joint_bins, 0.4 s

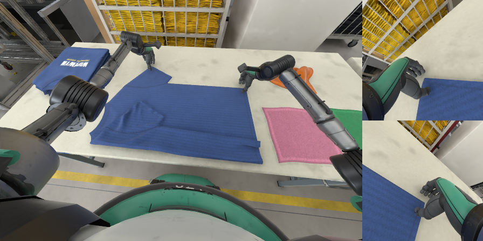R joints 43 41 -37 91 34 -65 31, 612 -252 823, 3 1 -100, 100 0 3, 44, tips 15 17 124, 21 76 126, 4 76 125, -12 77 122, -27 79 110. L joints 66 16 -33 39 30 -53 9, 743 249 821, 2 0 -100, -100 -1 -2, 44, tips 15 -17 124, 21 -76 126, 4 -76 125, -12 -77 122, -28 -79 109. Torso joints 238. Base. Head 6 53. Camera 129 7 1272, 49 6 -87, 10 -100 -1

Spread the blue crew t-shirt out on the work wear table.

127 127 127 126 127 130 128 117 128 128 128 128 128 128 128 128 128 128 128 128 128 128 128 128 127 128 124 128 131 127 116 128 128 128 128 128 128 128 128 128 128 128 128 128 128 128 128 128 128 128 128 128
